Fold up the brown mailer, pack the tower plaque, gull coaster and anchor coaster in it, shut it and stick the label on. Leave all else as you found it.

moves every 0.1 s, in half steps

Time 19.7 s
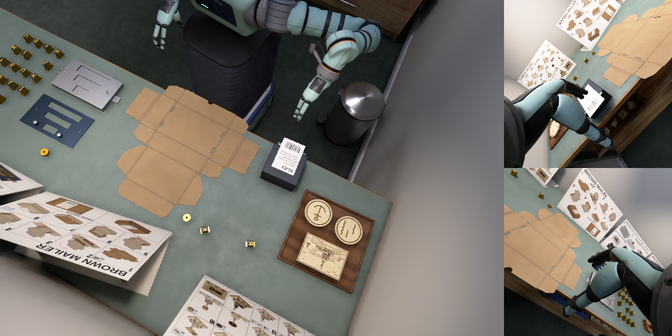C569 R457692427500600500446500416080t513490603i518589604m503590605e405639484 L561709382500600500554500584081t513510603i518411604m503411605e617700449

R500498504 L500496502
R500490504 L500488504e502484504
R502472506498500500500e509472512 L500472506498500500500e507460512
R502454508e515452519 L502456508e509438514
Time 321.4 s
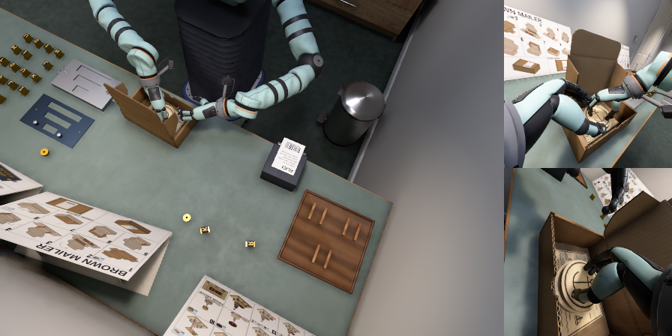C569 R446743390500600499526500404039t513513604i518565605m503565605e395697471 L470721386438550560570500572049t513491605i518430605m504430605e568711423

L500500498
Rt502500501 L498500496
Rm500501501
Ri499503500
L500500500
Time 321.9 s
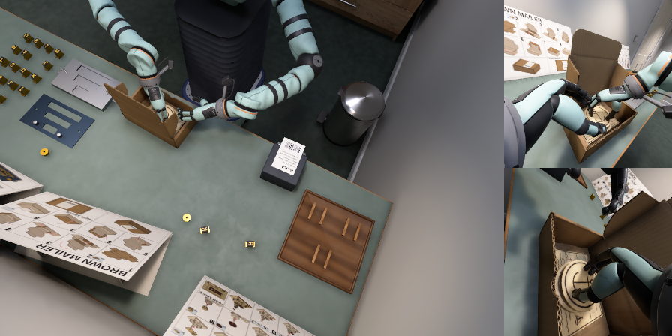C569 R446743390500600499526499404039t513514605i518565606m503566605e395697472 L470721385438550560570500572049t513491605i518430605m504430605e568711423

R498520502t502498501i499504500m500501501 L500498500t500501499i500501500m500501500
R498500502t502492501i500509500m500508501 L492480502492498494500t500495499i500505500m500505500
R496470504t502485500i500516499m500516500 L482456507477494487500t500496500
R491440528501506490500t502477498i501519498m500522499 L477440513471492483500t500495500i500505500m500505500
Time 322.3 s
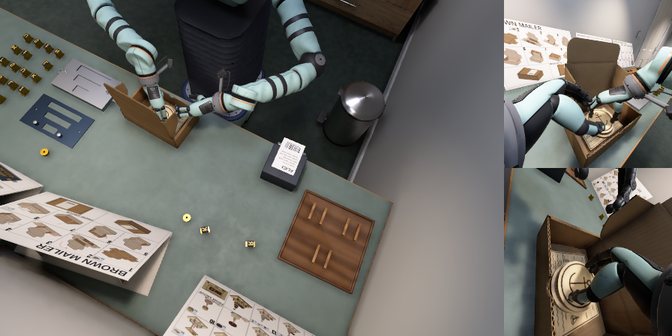C569 R446739390501600500525500403059t515504605i517577605m503576606e394695471 L468715385440560552568504574041t513488604i518434605m504434605e569707421

R485426563505512476500t499481498i501515499m500519499 L477434519469492484500t500495500i500505500m500505500
R474438575504514468500t498488498m500511499 L477436519467492484500m500504500
R463460568504514466500t498496499i500503500 L475438515469492482500t500499500i500501500m500501500
R455480556506516466500 L473442511471492481500t500489498i500507499m500504499
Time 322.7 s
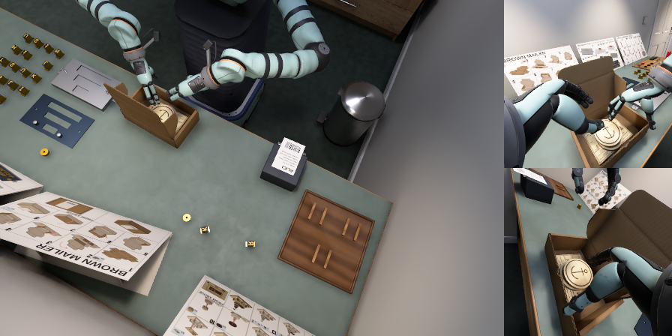C569 R440728405524597501515498401080t513489603i518589604m503590605e379693482 L462702388447578532564513576034t513485604i518438605m504437605e568693417

R448494549504516464500 L472444509471492483500t499498500i500501500m500501500
R446498545502516464500 L464446508469492484500t500491499i500507499m500504500
R446498545502514466500 L456450504469490482500t500503501i500497501m500499501
R448500547502514466500 L444458497473488481500i500497500m500499500
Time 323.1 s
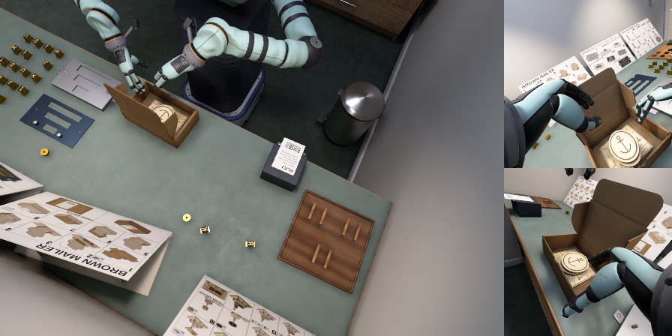C569 R429727414549587498502497400080t513489603i518589604m503590605e367698498 L454691387457590509561522576026t513479604i518442605m504440605e559683412

R446500547502516464500 L431468490473486481500
R446502545502516464500 L423474484473484483500t500503500
R448502541500514466500 L419476482475482483500
R451508517498514466500 L419478482475484483500
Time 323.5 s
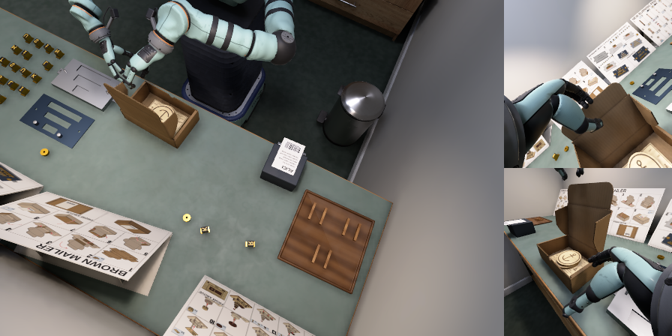C569 R419727422567573492491498400080t513489603i518589604m503590605e361702516 L439686383468594490556527578031t513483604i518439605m504438605e537675409

R451518485498514466500 L421480480475484483500
R453528452496514468500 L435492481479486487500
R454532426494514470500 L453508488484490491500
R463534412495512472500 L474512493490494495500
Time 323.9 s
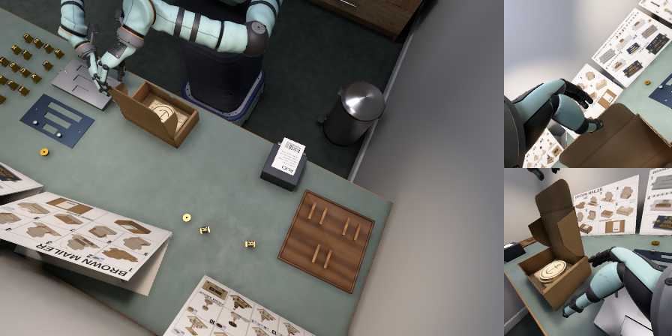C569 R407733410584551482479500402080t513489603i518589604m503590605e365713516 L424685379481594471551534579032t513483604i518438605m504438605e518671411

R477536411495506476500
R510532423497492484500
R547526441500476494500
R562518455500466500500
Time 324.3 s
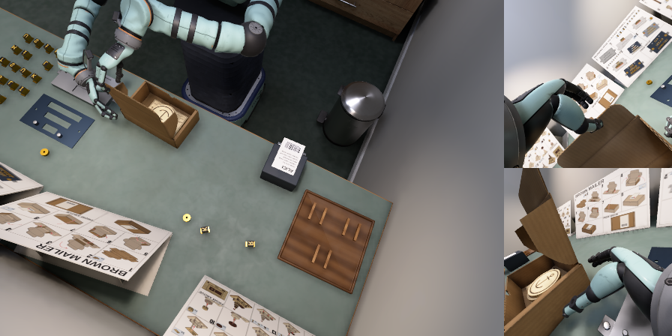C569 R411740395591541492491500400080t513489603i518589604m503590605e379720497 L424686378481594470550535579032t513483604i518438605m504438605e516672411

R558512467500464502500
R539504482500476502500
R516498495500490502500
hold
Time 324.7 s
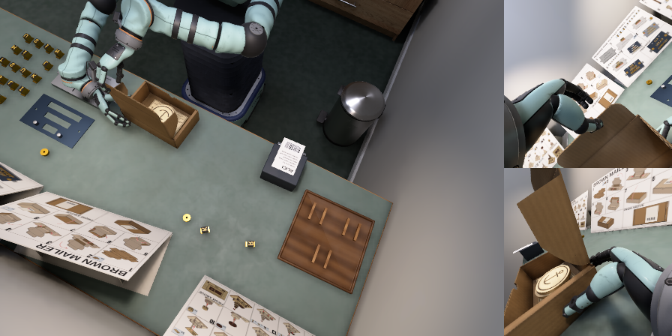C569 R417742391591542506506500400080t513489603i518589604m503590605e390716483 L424686378481594471550535579032t513483604i518438605m504438605e516672411

R502494504
hold
hold
hold
R502496504
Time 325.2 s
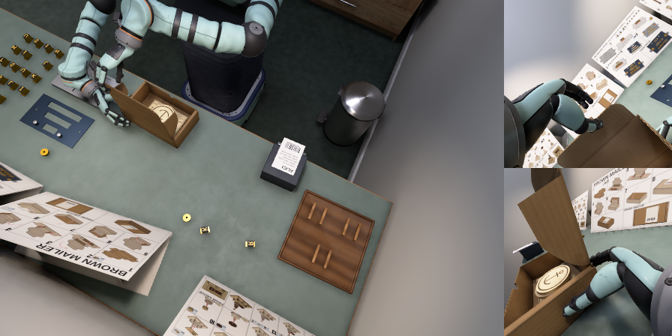C569 R417742391591542506506500400080t513489603i518589604m503590605e390715483 L424686378481594471550535579032t513483604i518438605m504438605e516672411

R502494506 L504496504
R502494506
L502498502
hold
R502496504
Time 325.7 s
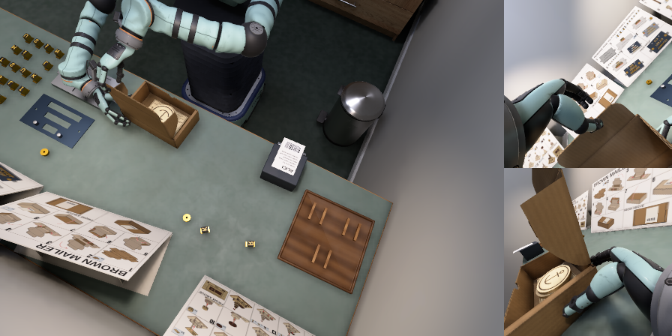C569 R417742391590542506506500400080t513489603i518589604m503590605e389716484 L424686378481594471550535579032t513483604i518438605m504438605e517672411

R504496504 L502500502t500497500i500502500m500503500
R506494506 L504514502t500495500i500504500m500505500
R508494508 L504526502498500502500
R508494508498502500500 L504526502t500496500i500504500m500505500
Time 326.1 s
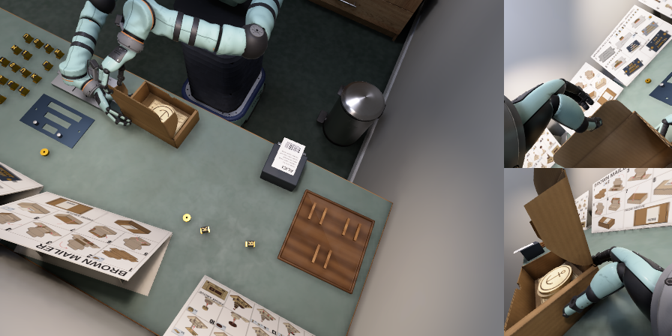C569 R418741392591542506506500400080t513489603i518589604m503590605e389716485 L424689378481593470550536579025t513479604i518442605m504442605e518674411

R508494508 L502520504t500496500i500504500m500505500
R508494508 L502510504t500496500i500504500m500505500
R508494506 L502502504t500496500i500504500m500505500
L502500502t500496500i500504500m500505500
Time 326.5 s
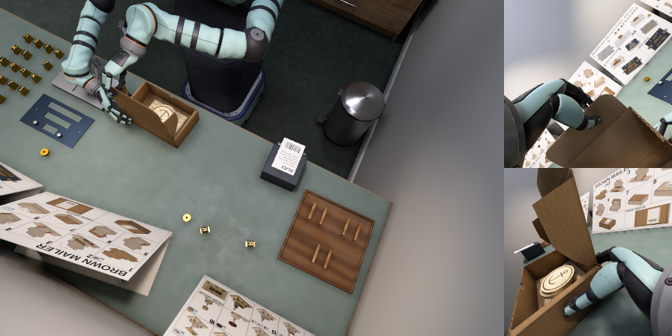C569 R420741393591542504505499400080t513489603i518589604m503590605e387718487 L424693378481593470550536579016t513475604i518446605m504448605e518676411

L502498502t500496500i500504500m500505500
R502496504 Lt499496500i500504500m500505500
Lt499496500i500504500m500505500
Lt500496500i500504500m500505500
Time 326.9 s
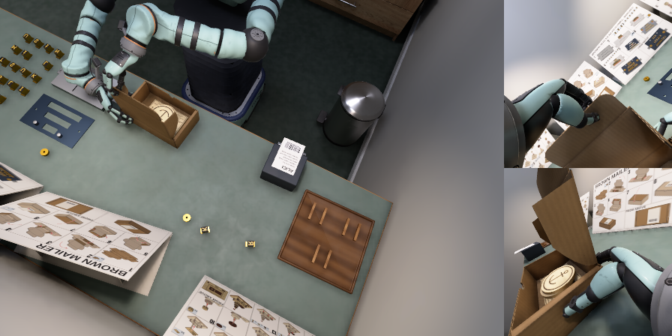C569 R420741393591542505505499400080t513489603i518589604m503590605e387718487 L424693378481593470550536579006t513471604i518451605m504454605e518676411

Lt500496500i500505500m500505500
Li500505500m500501500
Lt500501500i500505500
R502496502 Lt501494498i500502499m500503498
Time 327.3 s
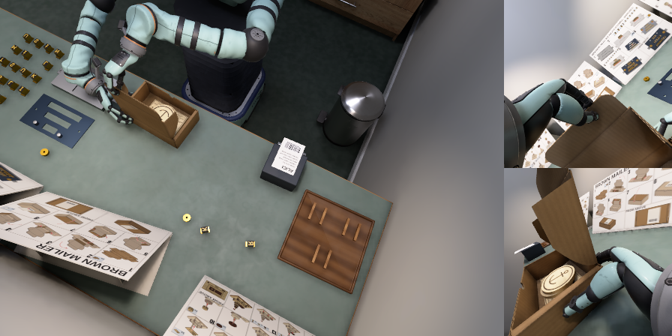C569 R420741393591542505505499400080t513489603i518589604m503590605e387718487 L424693378481593470550536579002t513469605i518455606m504455606e518676411

Lt501486495i499507496m500506497
L504498504496500502500t502478491i499511494m500508496
L511498515484500509500t502478490i499512494m500508496
L518498529473500515500t503480491
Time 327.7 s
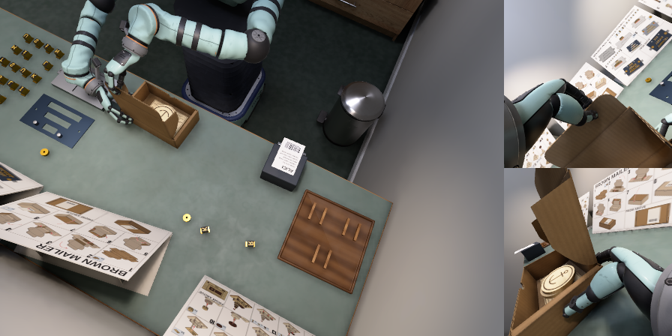C569 R420741393591542505505499400080t513489603i518589604m503590605e387718487 L425693379478591465549541577000t513467604i517456605m503456605e520677410

L524504543471500520500m501509495
L531508548471500520500
L529514549469500520500
L524518543469500520500e524542501
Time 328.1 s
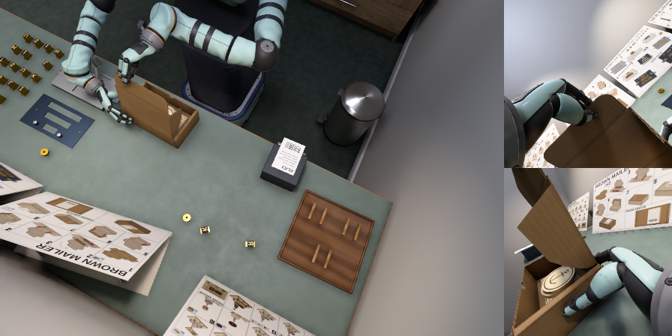C569 R420741393591542505505499400080t513489603i518589604m503590605e387718487 L430694389465576445541565564000t513466604i517455605m502456605e527686409

L520520533471500520500
L515522525471500520500
L511528519473500517500t502482492i499513494m502510495
L507532514473500517500
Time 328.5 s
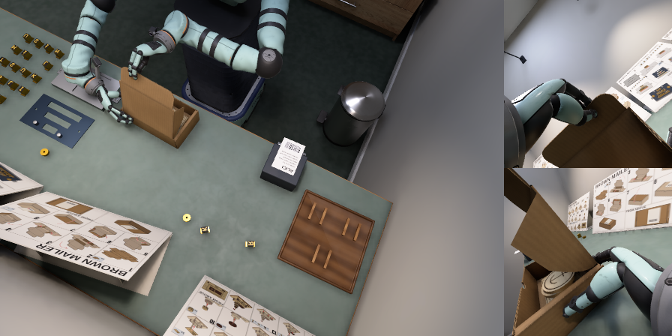C569 R420740393591542505505499400080t513489603i518589604m503590605e388718487 L434697395455556430530583547000t512465603i517454605m502455606e531695410

L502538506473500517500e502536508
L500540496475500515500m503510495
L495542488479500513500
L489544481483500511500
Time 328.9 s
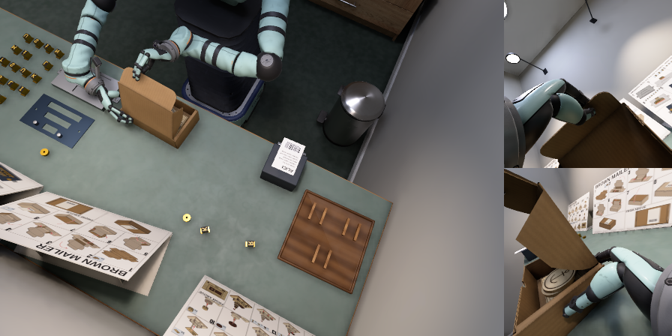C569 R420740393591542504505499400080t513489603i517591604m503590605e388718486 L434702396449534421519594529000t512461602i515452606m504452607e532702412

Ri501498501 L485538475486500509500
L482530471490500507500t503483492i502514494
Ri500498501 L480524467492500504500e478502503
Ri500498501 L478524463494500502500i501511496m499512495e474498503
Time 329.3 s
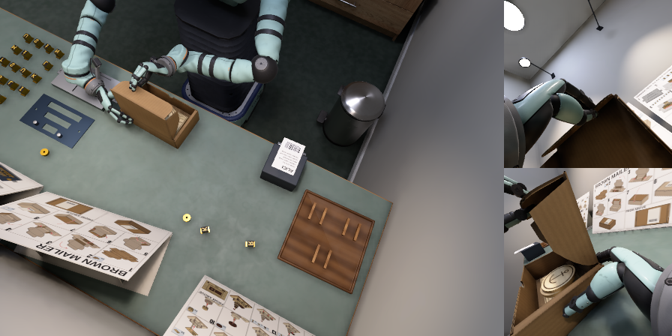C569 R420740393591542504505499400080t513489603i518590604m503590605e388718486 L431708389447523418512597519000t513466604i518454605m505452607e528705413

L476526461e474502505
Ri501497501 L476528461e474502505
L478528465i498514494m500515493e476502503
Ri501497501 L482528471506500498500e480504503
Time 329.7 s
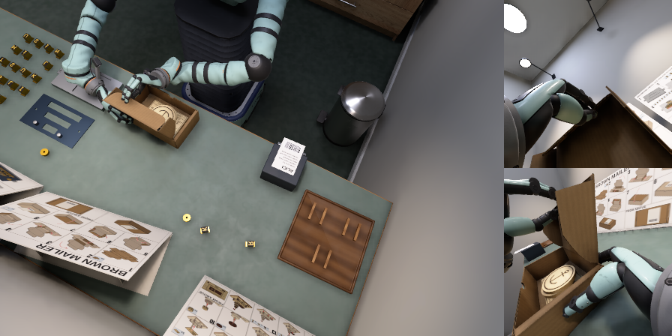C569 R420740393591542504505499400080t513489603i518590604m503590605e388718486 L427710382447519417511598516002t513465604i518452606m503449608e523705414

L489522485t503482492i499516493
L498514496
hold
hold
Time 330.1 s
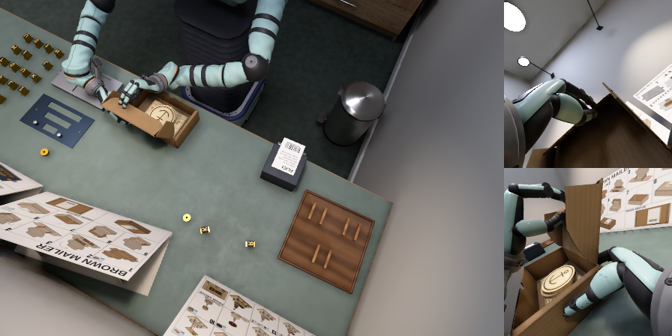C569 R420741393591542505505499400080t513489603i518587605m503590605e388718486 L425712378447520418511598516002t513465604i520452606m501448608e522705414

hold
Ri500501500 L500498500500500500500
hold
Ri500502499 L500502502
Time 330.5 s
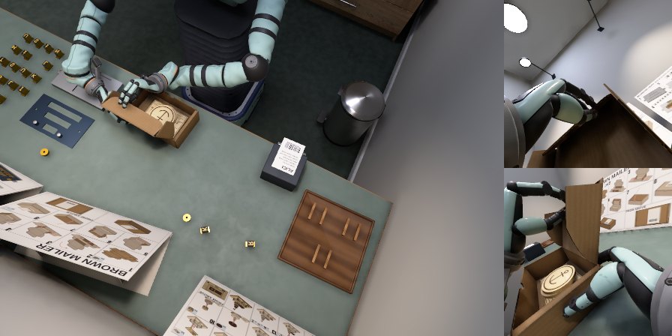C569 R420741393591542505505499400080t513489603i518588605m503590605e388718487 L425712378447518417510598515001t513465604i520453606m501450608e522705414

hold
hold
hold
L500498502500500500500
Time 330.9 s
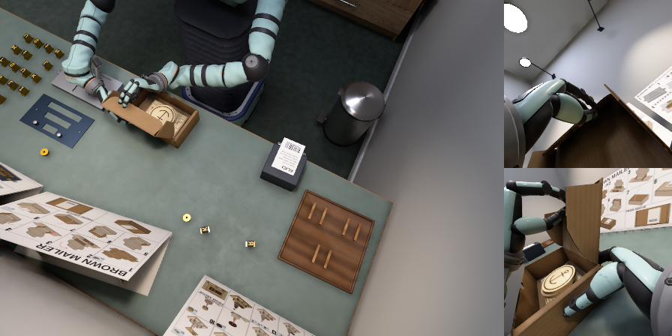C569 R420740393591542505505499400080t513489603i518589604m503590605e387718487 L425711379447518417510598515001t513465604i520453606m501450608e522705414

hold
hold
hold
Lt501486494i497511496m502510496
Ri499499500 Lt500495498i499504499m501503499
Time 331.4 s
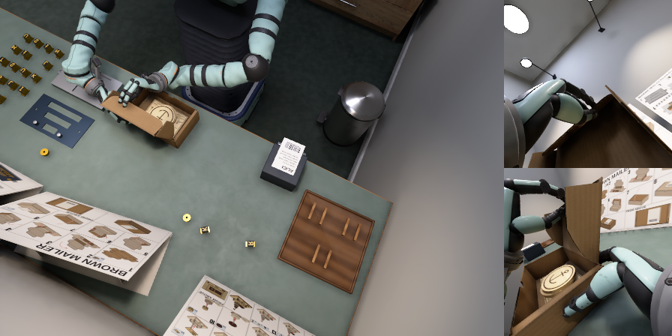C569 R420740393591542505505499400080t513489603i518590604m503590605e387718487 L425711379446517417510599514000t513465604i520453606m501451608e522705414

Lt500501500i500499500m500499500
L500502500t500502500m500499500
Ri500498501 Lt500502500i501499499m500499499
Lt500502500i501499499m500498499
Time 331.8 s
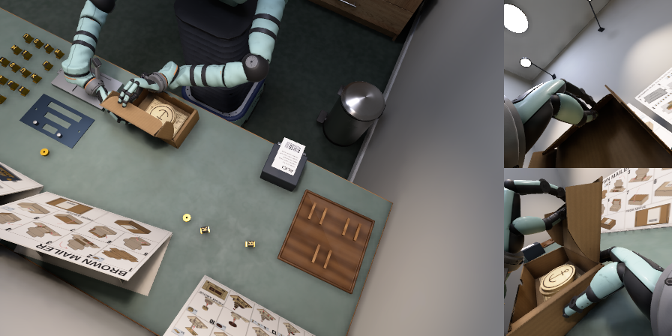C569 R420741393591542505505499400080t513489603i517591603m503590605e387718487 L425711379446518417510598515005t513467604i520450606m501448608e522705414

Ri500496501 Lt500506500i500496499m500494498
Ri500495501 Lt500512500i499490499m500488498
Ri501494501 Lt500517501i499484499m502487497
Ri501493502 Lt500520501i497479498m503485498
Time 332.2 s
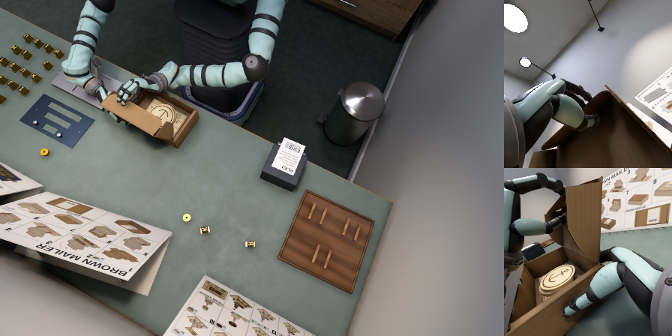C569 R420741393591542504505499400080t513489603i517589603m503590605e387718487 L425711379446518417510598515026t513477604i520439605m501438606e522705414

Ri500492503 Li496481498m502491499
Ri500492502 Li496486498
Ri500500501 Li499500501m501500500
Ri500502499 Li500506502
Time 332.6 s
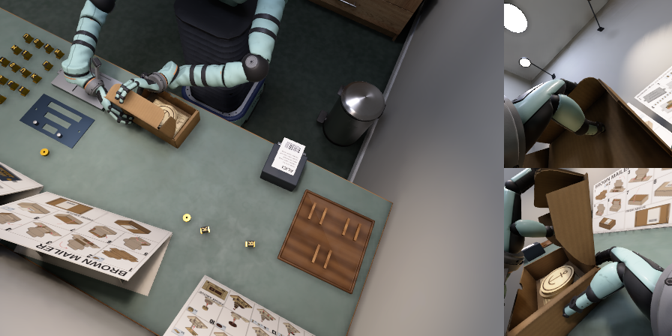C569 R420740393591542505505499400080t513489603i518584606m503590605e387718487 L425711379447518417510598515053t513490605i516421603m503428605e522705414

Ri500504499 L502498502502500500500i501509502
Ri500503499 L504498508508500496500i501508501m500501500
Ri500505498 L509498518510500493500i501506501m500502501
L513488523510500493500i500505501
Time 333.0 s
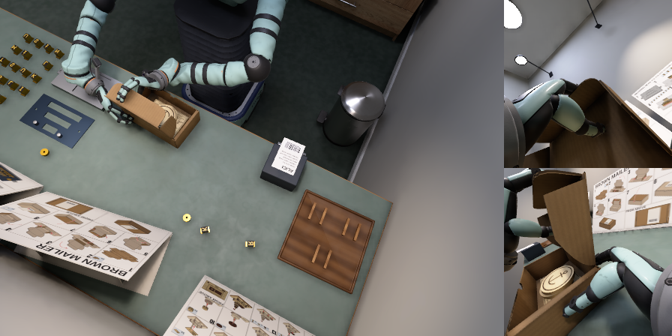C569 R420741393591542505505499400080t513489603i518586605m503590605e387718487 L426711380447523418513597520051t513491605i517428605m504428605e524704414

L515478527510500493500i500506500m500503500
Ri500503499 L516472531510500493500m500503500
L520468535512500491500m500501500e518482491
L524468541514500491500i501500500e518482493
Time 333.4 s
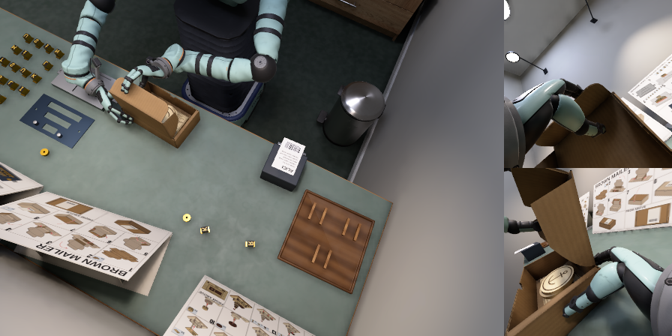C569 R420741393591542505505499400080t513489603i518587605m503590605e387718487 L429707387449534421518594528047t513491605i517433605m504431606e528702412

L524470541516500491500i500498500e516488495
L522466535519502487500i500497500e514482495
L518460529523504483500e512470491
L511458519525504481500e507460490
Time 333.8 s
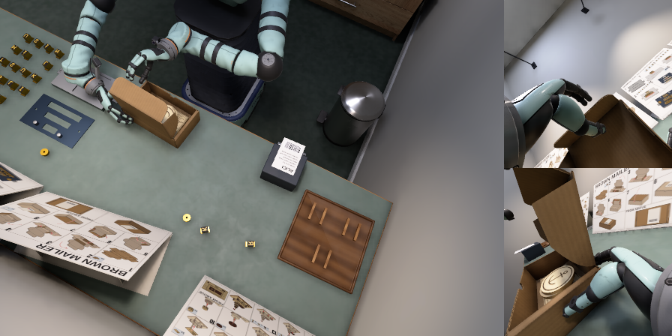C569 R420740393591542505505499400080t513489603i518588604m503590605e387718487 L434700395452550428528587541048t513491605i518431605m504431606e532697411

L505458510527506481500e506454492
L502458506527506481500e504448492
L502460504527506481500
L495468490527506479500
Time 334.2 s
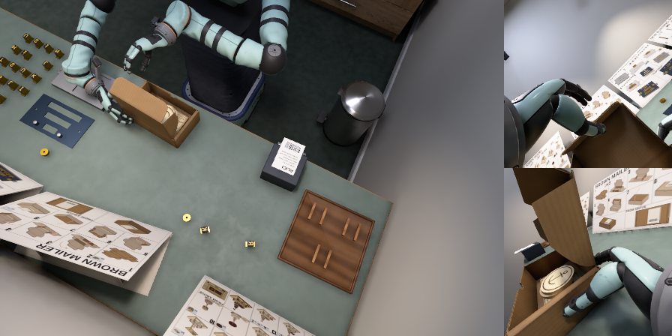C569 R420741393591542505505499400080t513489603i518588604m503590605e387718487 L435692396458570443542571556048t513491605i518431605m504431606e533686409

L485476473529506478500
L474490457527504481500
L465500446523502483500
L461504440523502483500
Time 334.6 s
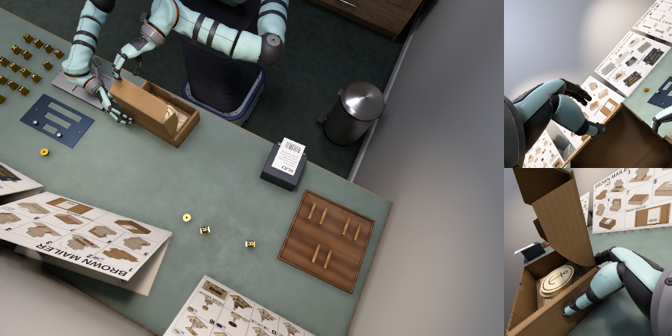C569 R420741393591542505505499400080t513489603i518588604m503590605e387718487 L429691388469586460554551567048t513491605i518431605m504431606e529678409

L463504438523502483500e452474506
L463506438523502481500
L465506442521502483500
L478502465512502491500
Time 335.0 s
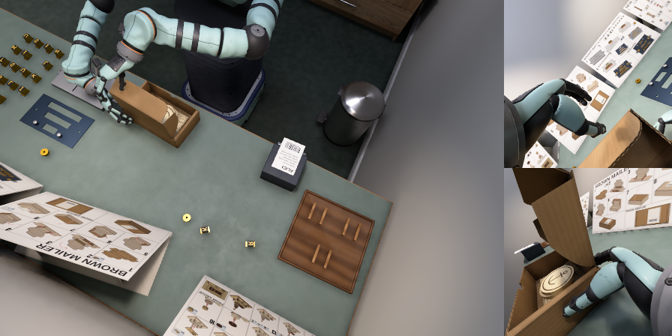C569 R420741393591542505505499400080t513489603i518588604m503590605e387718487 L421693374481596477561529574048t513491605i518431605m504431606e516673411

hold
L504498500498500500500
hold
hold
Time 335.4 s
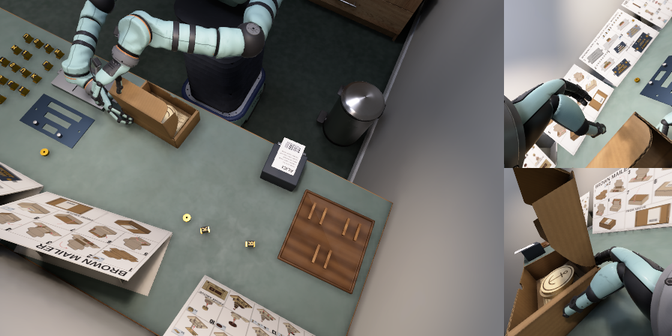C569 R420741393591542505505499400080t513489603i518588604m503590605e387718487 L420693373482596479562528574048t513491605i518431605m504431606e515673412

R502496504 L507510510504500496500
R506496506500502500500 L513522517508502494500
R506498506 L515522521506502494500
R506496506500502500500 L515518523504502496500
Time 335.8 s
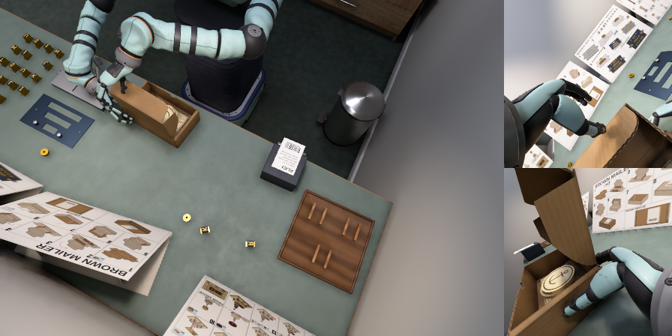C569 R420741393591542504504500400080t513489603i518588604m503590605e387719488 L422697376485597482563523574048t513491605i518431605m504431606e517674411

L515514525504500498500
L518510529
L522510535
L526512543
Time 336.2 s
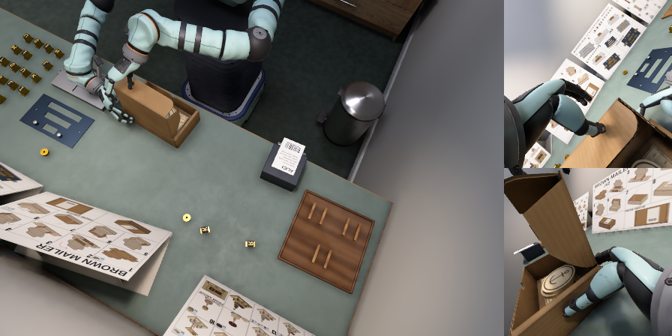C569 R421741393591542503504500400080t513489603i518588604m503590605e386719488 L426700382486598484563521574047t512490605i518431605m504431606e521675410

L531518548
L533522552
L533528554
Rt501501500 L531534550t501502499
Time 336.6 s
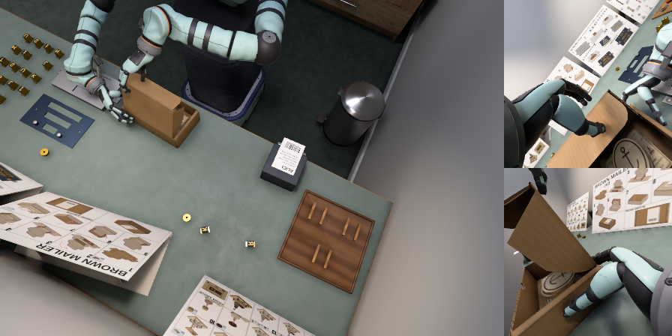C569 R421741394591542503504500400080t512489603i518588604m503590605e386719488 L433705393486598484563522574047t512490605i518431605m504431606e528677409

L526542545
L522548537498502500500
L518550529490500507500
L515548521485500515500e520544503
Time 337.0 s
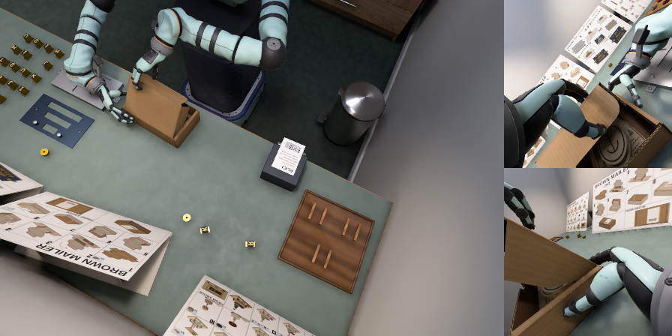C569 R421741394591542503504500400080t513489603i518588604m503590605e386719488 L438716401484597480563526573051t513493604i518429605m504430606e532683409

L511546515483500517500i500502500m499500499e520546505
L509542510481500517500t500498500
Rt501502501 L504536506483500515500t499497501
L502530504487500511500i500502500
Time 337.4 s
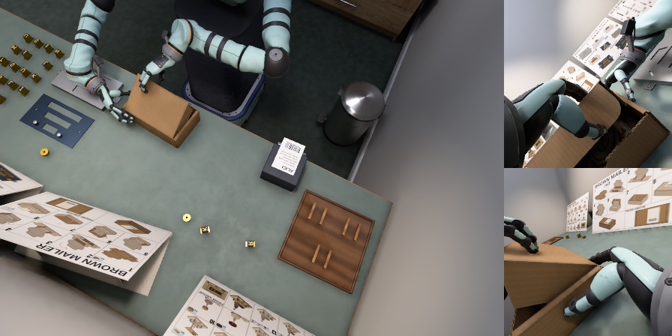C569 R421741394591542503504500400080t513489603i518588604m503590605e387719488 L439724403472590467559543569052t513494604i518429605m503430605e536694410

Rt501502500 L500518500492500506500t499496501i500503500
L500506500496500502500i500502500
Lt500491500i500505500m501502500
hold
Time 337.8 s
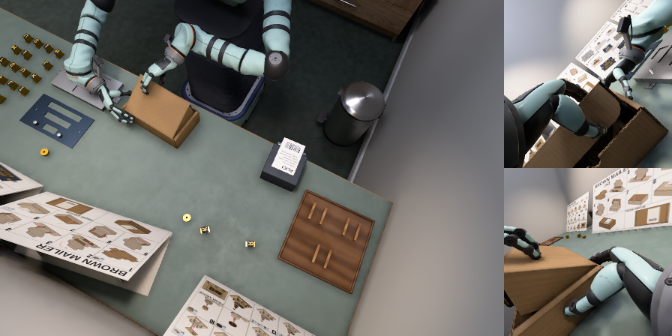C569 R421741394591542503504500400080t513490603i518588604m503590605e387719488 L439727403469588464557547567050t513493605i518429605m503430605e537697411

Rt501503501 Lt501493499
Lm500502500
Rt501504501
Rt501505501 Lt500496500
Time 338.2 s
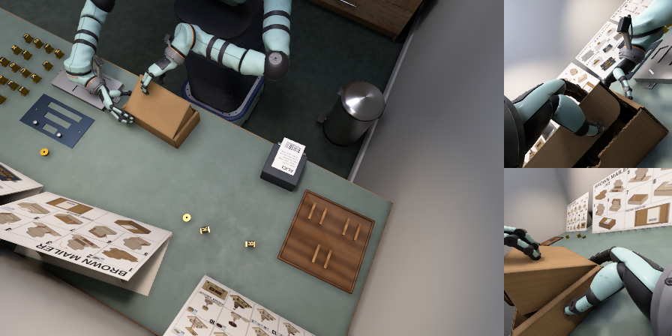C569 R421741394591542503504500400080t513491603i518588604m503590605e387719488 L439727403469588464557547567047t513490604i518430605m503431605e537697411

hold
Rt501503500 Lt500497500i500504500m500501500
Lt500498500i500502500
Lt500499500m500500501
Lt501500500i500501500
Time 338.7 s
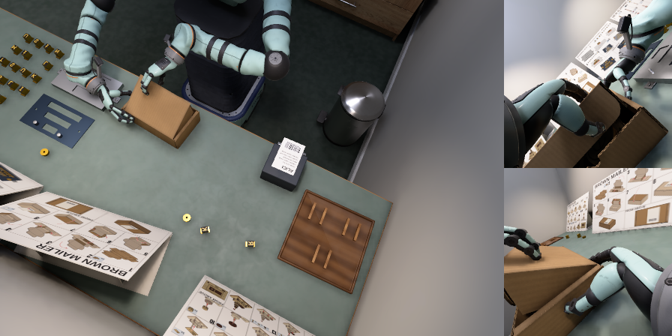C569 R421741394591542503504500400080t513493603i518589604m503590605e387719488 L439727403470588464557547567047t513490604i517430605m503431605e537697411

hold
Lt500501500i500501500
Lm500500499
hold
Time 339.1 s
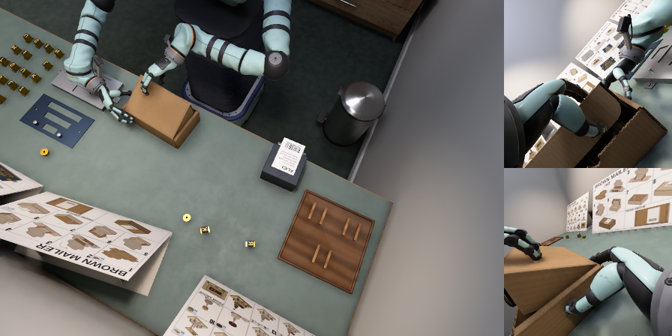C569 R421741394591542503504500400080t513493603i518589604m503590605e387719488 L439727403470588464557547567049t513492604i517430605m503431606e537697411

Li501500500
hold
Lt500498500i500501500
Lt500497500i500503500
Lt500496500
Li500504500m500501500
Li500503500
Lt500498500i500502500
hold
Li500501500
Lt500499500
hold
hold
hold
hold
hold
Rt502501500
hold
hold
hold
Li500501500
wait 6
Rt501501500i501501499
hold
hold
